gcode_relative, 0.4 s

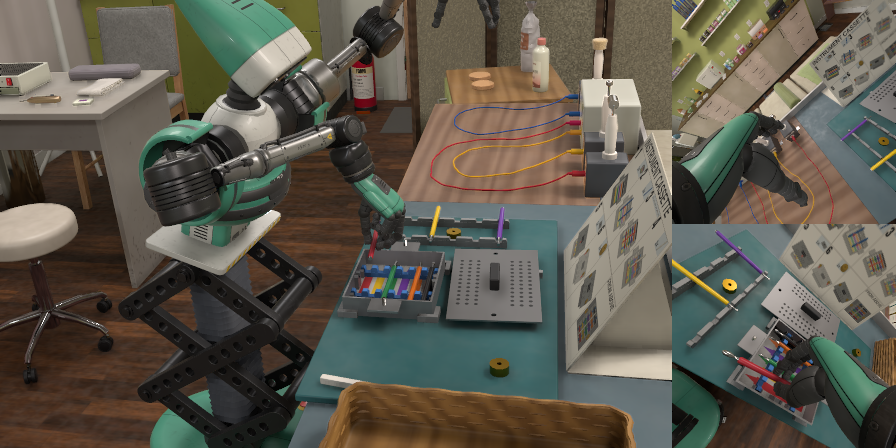R 411 -129 98, -27 -4 -96, 95 15 -27, 6, tips 14 34 124, 24 54 126, 6 56 125, -10 41 58, -22 41 53. L 480 280 410, 0 0 -100, -100 0 0, 96, tips 15 12 123, 21 -106 124, 4 -106 125, -13 -107 122, -28 -104 102. Base. Camera 893 -1366 765, -37 82 -43, 92 38 -8

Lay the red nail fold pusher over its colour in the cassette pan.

T1 G91 G1 X-2.1 Y-43.0 Z-26.1 A-0.5 B3.5 C-0.3 S0.0
